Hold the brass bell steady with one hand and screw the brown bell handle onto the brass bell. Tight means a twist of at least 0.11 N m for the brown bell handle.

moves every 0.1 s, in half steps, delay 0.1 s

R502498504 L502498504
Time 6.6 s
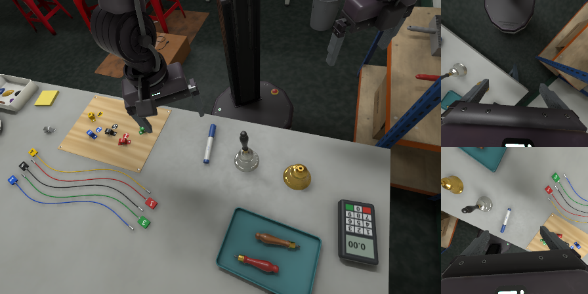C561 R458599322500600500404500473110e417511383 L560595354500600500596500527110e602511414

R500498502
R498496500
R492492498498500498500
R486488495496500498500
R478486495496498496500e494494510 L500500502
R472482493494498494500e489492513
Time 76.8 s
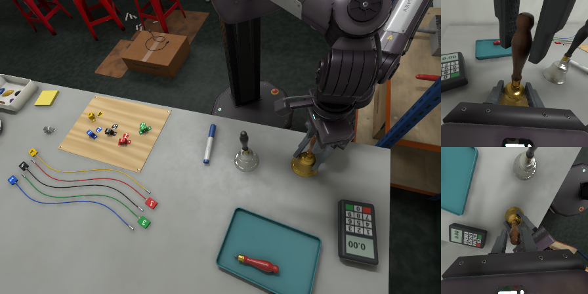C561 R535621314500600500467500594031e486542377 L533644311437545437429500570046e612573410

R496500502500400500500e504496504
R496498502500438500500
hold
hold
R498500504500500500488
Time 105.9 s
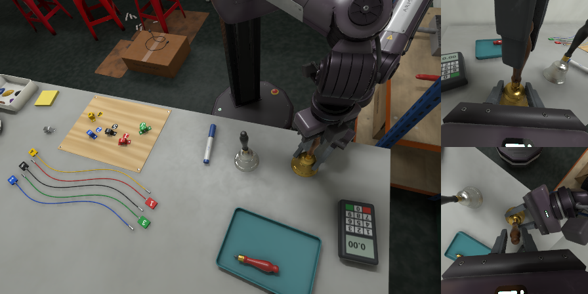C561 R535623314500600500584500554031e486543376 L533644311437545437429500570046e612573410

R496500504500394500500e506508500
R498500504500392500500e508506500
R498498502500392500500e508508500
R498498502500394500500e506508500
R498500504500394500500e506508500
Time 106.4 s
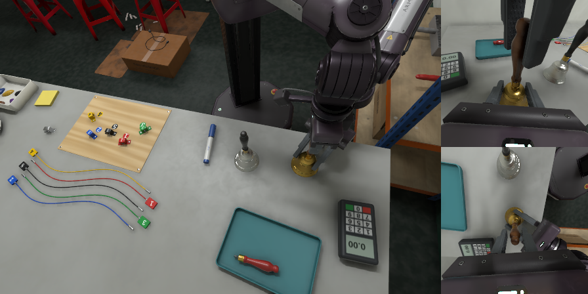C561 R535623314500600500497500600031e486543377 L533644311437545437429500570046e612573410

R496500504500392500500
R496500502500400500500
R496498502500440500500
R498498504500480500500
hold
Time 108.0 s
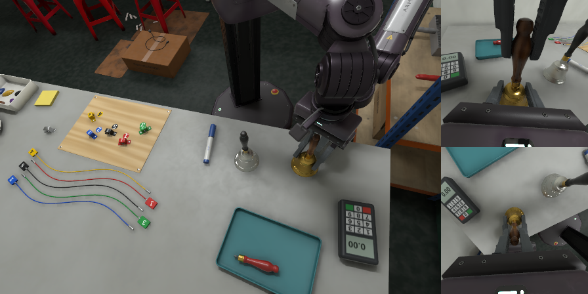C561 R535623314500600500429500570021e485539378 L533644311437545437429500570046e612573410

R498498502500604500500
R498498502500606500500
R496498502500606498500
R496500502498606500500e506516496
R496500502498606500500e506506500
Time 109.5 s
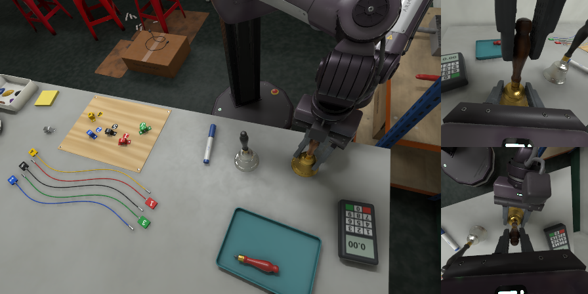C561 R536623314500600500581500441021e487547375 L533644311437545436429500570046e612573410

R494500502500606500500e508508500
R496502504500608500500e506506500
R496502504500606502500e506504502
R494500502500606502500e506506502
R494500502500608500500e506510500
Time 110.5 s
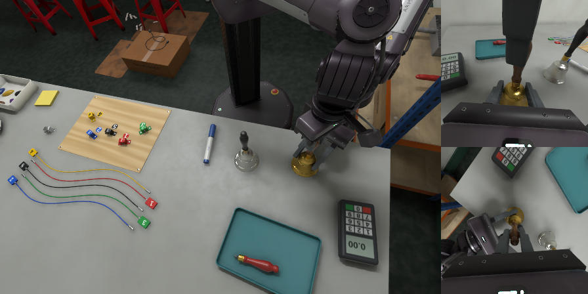C561 R536623314500600500410500456021e487547375 L533644311437545437429500570046e612573410

R496500504500600500510
R496500504500564500500
R496500504500524500500
Re504502502
hold
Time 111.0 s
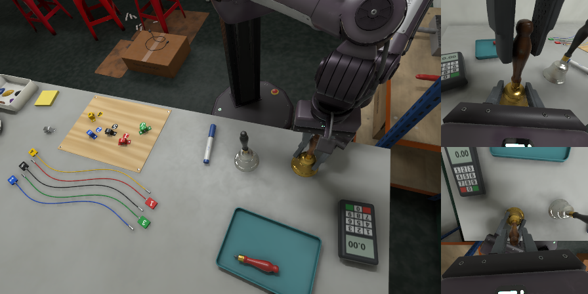C561 R535623314500600500403500525031e489551374 L533644311437545437429500570046e612573410

hold
hold
hold
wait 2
R496500506500454500500 L500502500500500498492
R496500506500408500500
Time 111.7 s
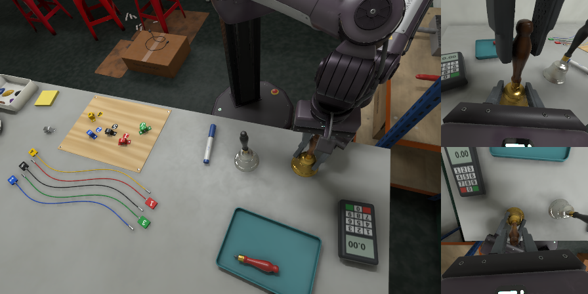C561 R536623314500600500402500520031e489550375 L533644311437545437429500570046e612573410

R496500504498394500500 L500504500
R496500504500394500500
R496498504500394500500
R498500504500394500500e500498502
R496500502500394500500e506510498
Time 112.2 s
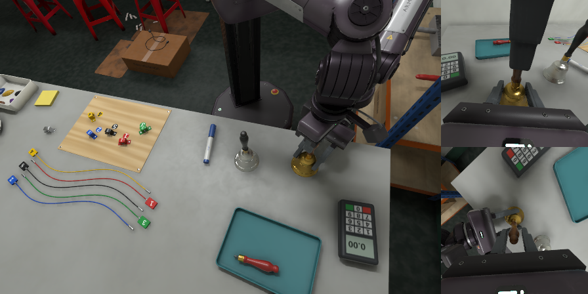C561 R535623314500600500432500427031e486543376 L533644311437545437429500570046e612573410

R498500502500394500500e508510498
R498500502500392500500e506506500
R498500502500392500500e506508500
R498498504500394500500e506508500
R498498504500394500500e506508500
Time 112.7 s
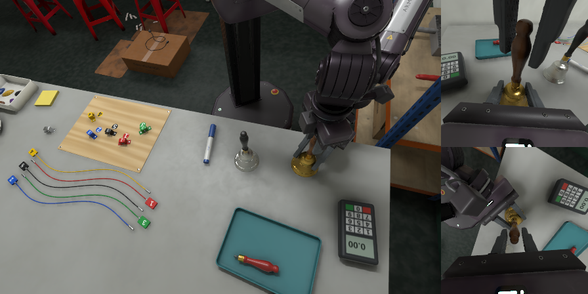C561 R536623314500600500537500407031e487544376 L533644311437545437429500570046e612573410

R496500502500392500500e506508500
R496500502500392500500e506506500
R498500502500392500500e504504500
R498498502500394500500e506508500
R496500504500394500500e506510498
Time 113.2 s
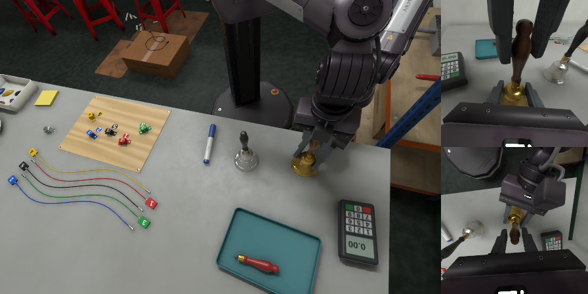C561 R536623314500600500599500484031e487543376 L533644311437545437429500570046e612573410

R496500504500392500500e504508498
R496500502500392500500e506506500
R498500502500394500500e504508500
R498498504500394500500e506506500
R496498502500392500500e506506500
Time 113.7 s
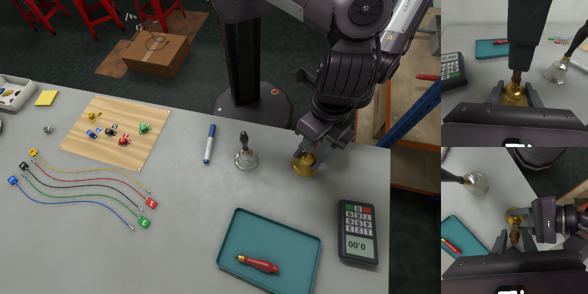C561 R536623315500600500564501577031e486543376 L533644311437545437429500570046e612573410

R496500502500392500500e506510498
R498500502502394500500
R498500502502394500500e506504502
R496498504500392500500e504508498
R496500504500392498500
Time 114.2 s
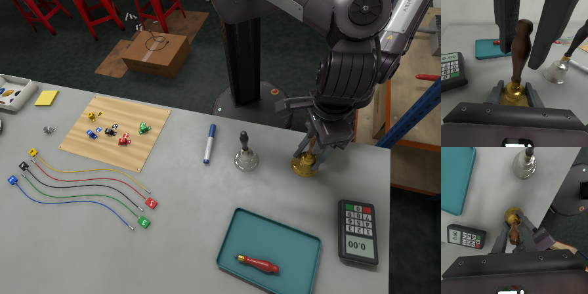C561 R535623314500600500467500594031e486543376 L533644311437545437429500570046e612573410

R498500502500400498500e502494504
R496498502500440500500
R498500502500480500500
hold
R496500502500502500485
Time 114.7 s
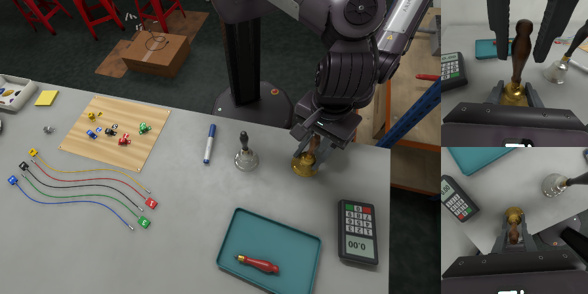C561 R536623314500600500427500568031e486541377 L533644311437545437429500570046e612573410

hold
R498498504500500500500
hold
hold
R496500502
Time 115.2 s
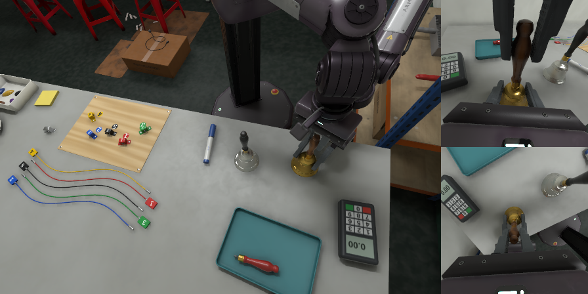C561 R536623315500600500427500568021e486541377 L533644311437545437429500571046e612573410

R496500502500508500500 L502506500
R496500502500544500500
R496500502500582500493
R496500502500600500500
R496500504500602500504
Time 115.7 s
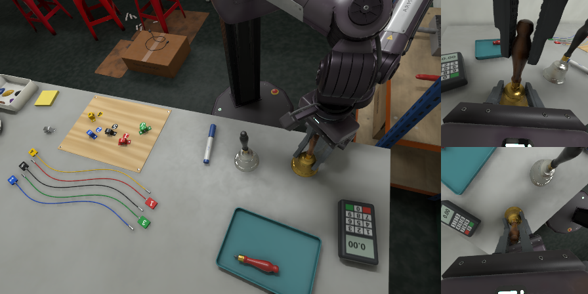C561 R536623314500600500462500592020e487543376 L533644311437545437429500571046e612573410

R496500504500602500500
R496500504500602500500e508518496
R496500504500602500500e504506500
R496500504500602500500e504506500
R496500504500602500500e506506500
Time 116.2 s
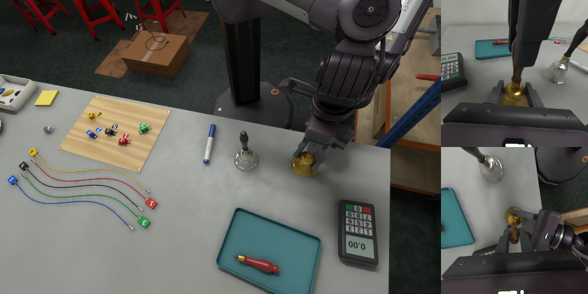C561 R536623314500600500556500583020e488547375 L533644311437545437429500571046e612573410

R496500504500602500500e504506500
R496500506500602500500e506506500
R496500506500602500500e506506500
R496502504500602500500e512504503
R496502504500602502500e514506505
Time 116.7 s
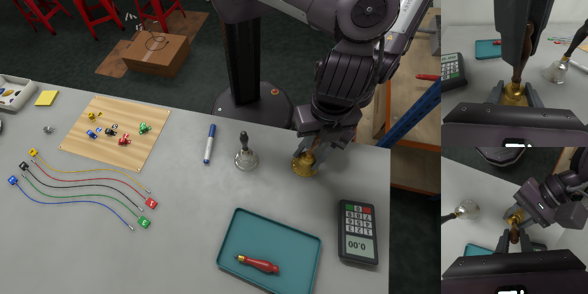C561 R536623314501600500599499489020e487547375 L533644311437545437429500571046e612573410

R496500506500602502500e510508502
R496500506500602500500e508512498
R496500506502602500500e506510500 L502506500500498498500
R498502506502602500500e510506502
R498500506500602500500e510506502
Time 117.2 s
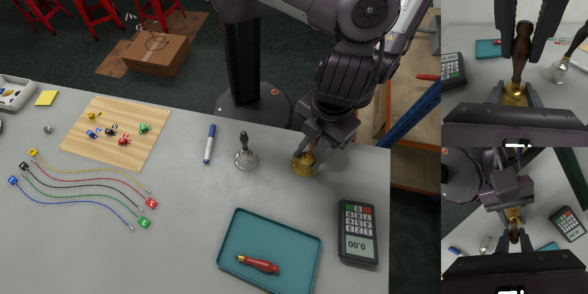C561 R536623314500600500546500411020e487547375 L533644311437545437429499570046e612573410

R498500506500602500500e508506502
R498502504500602500500e508504502
R498502504500602500500e506508500
R498500504500602500500e506508500
R498502504500598500500e504510500
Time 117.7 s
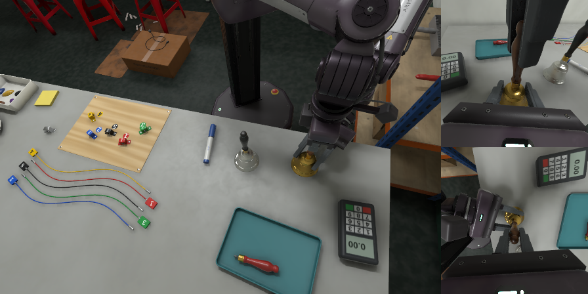C561 R536623314500600500460500408020e487547375 L533644311437545437429499570046e612573410

R498500504500582500500e506512500
R496500504500564500500e506508500
R496500504500556500500
R496500504500556500500e506508500
R498500502500556498500
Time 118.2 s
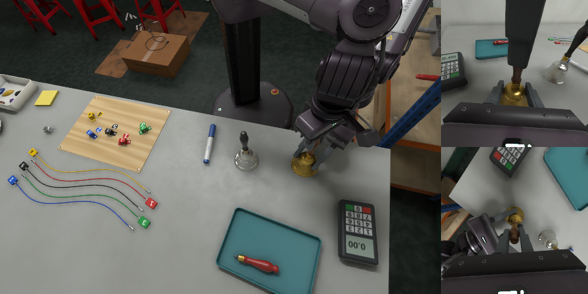C561 R536623314500600500411500454020e488548375 L533644311437545437429499570046e612573410

R498500502500556498500e508514498
R496500504500556500500e508510500
R496500504500556500500e508510500
R496500502500556500500
R496500502500552500500
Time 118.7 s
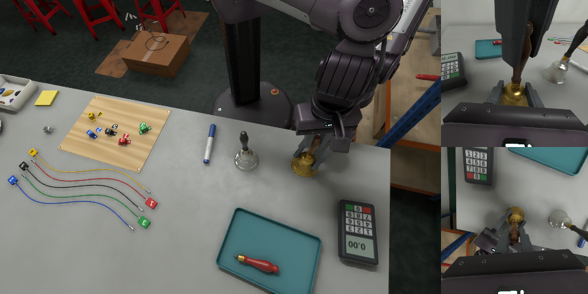C561 R536623314500600500401500510021e488550374 L533644311437545437429500571046e612573410

R496500504500532500500
hold
hold
R496500504500502500520
hold
hold
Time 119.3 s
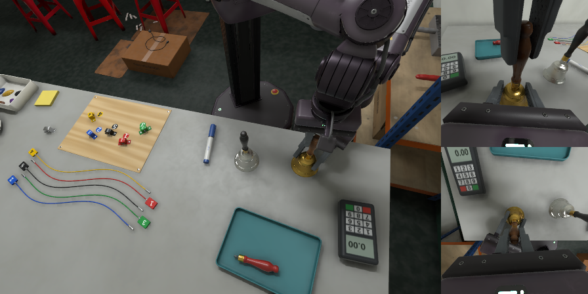C561 R536623314500600500403500524020e489551374 L533644311437545437429500571046e612573410

hold
hold
hold
hold
hold
R496500504500458500500e492490502
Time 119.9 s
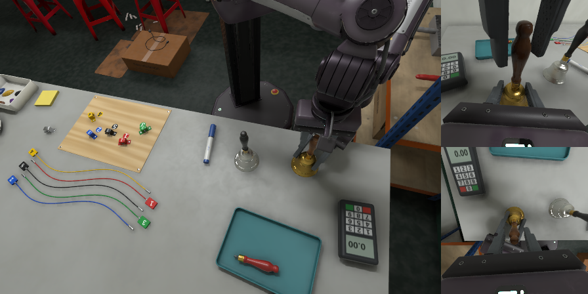C561 R536623314500600500403500525040e489551374 L533644311437545437429500570046e612573410

R496500504500422500475 L502508502
R494500504500444500500
R498500504500484500500 L502510502
R496500504500520500500
R496500504500544500500
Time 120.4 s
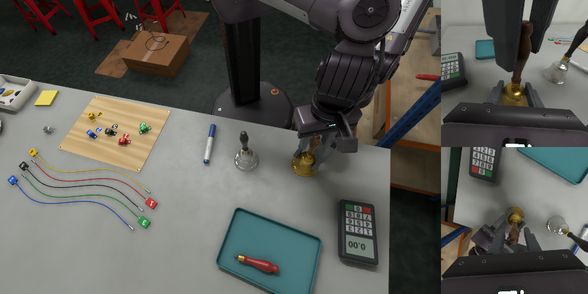C561 R536623314500600500401500490033e488548375 L533644311437545436429500570046e612573410

R496502502500554500500
R496500502500552500500
R496500504500534500500
hold
R496500504500502500490
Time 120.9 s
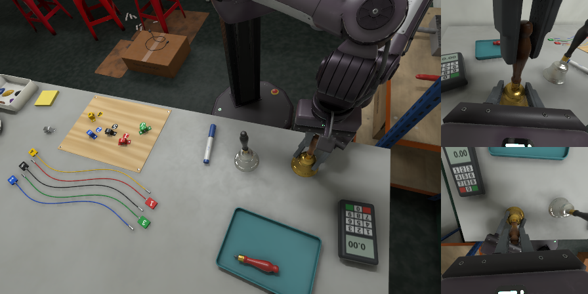C561 R536623314500600500404499527021e490551375 L533644311437544437429500570046e612573410

hold
hold
hold
hold
hold
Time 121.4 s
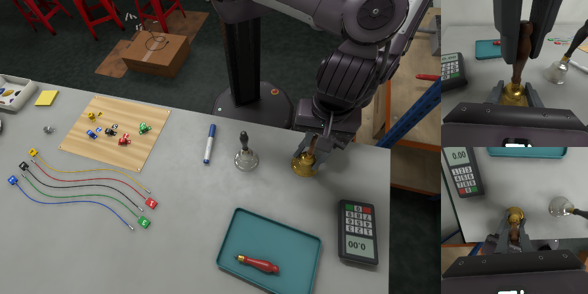C561 R536623314500600500404499528020e490552375 L533644311437544437429500570046e612573410

hold
R496500504500500500520
hold
hold
hold
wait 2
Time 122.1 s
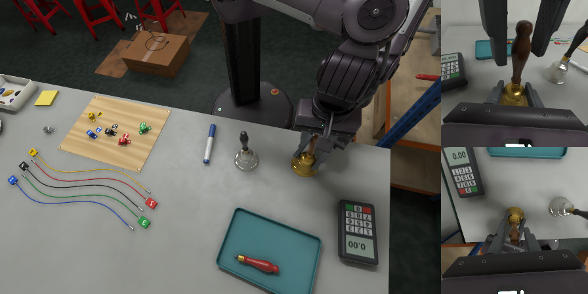C561 R536623314499600500404499528040e491552375 L533644311437544436429500570046e612573410

hold
hold
L498498502500500500500
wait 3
R494500506
hold
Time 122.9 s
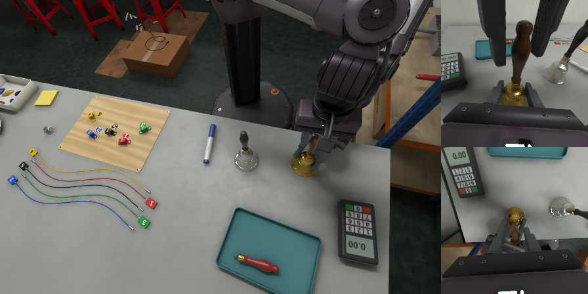C561 R536623314499600500404499528040e490552375 L533644311437544437429500570046e613573410

L498498502
hold
R496498506498500498520 L498498502500500500540
R496492506 L498498502500500500540
R494480506e510494506 L498498502500500500540
R496464506e515484515 L498498502500500500540
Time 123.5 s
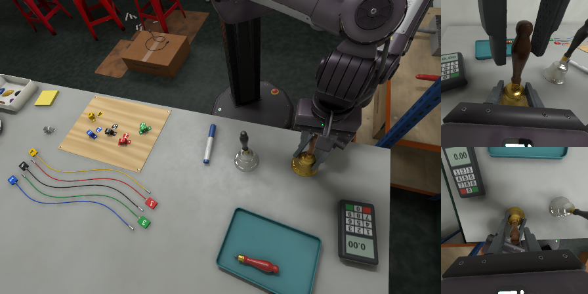C561 R536622314500600500404500528046e489550375 L532644311437544437429499570058e613573410

R494450510e515470519
R487446517500500500500e495462514
R479454529e476460505
R472466537e454458500
R470476541e446460499
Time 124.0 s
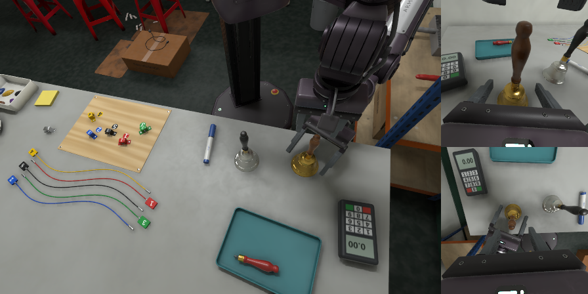C561 R533609318500600500404500528060e482538377 L533644311437544437429499570091e613573410

R476484533 L504502502500500498500
R485490523 L510502508500498498500
L519492517
L527480527
R498500504 L534470536
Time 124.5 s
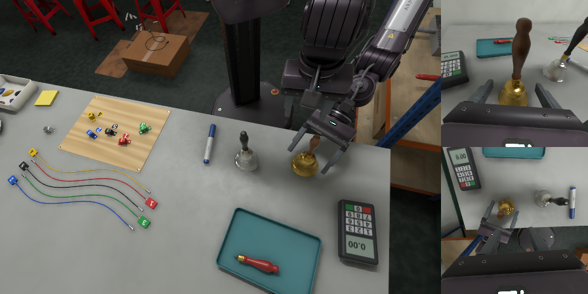C561 R529606324500600500404500528060e474533377 L535644313438545436428500570091e614573412

L538466542
L536468540
L530472534e532498542
L521478523e522502531
L511488517e511500517
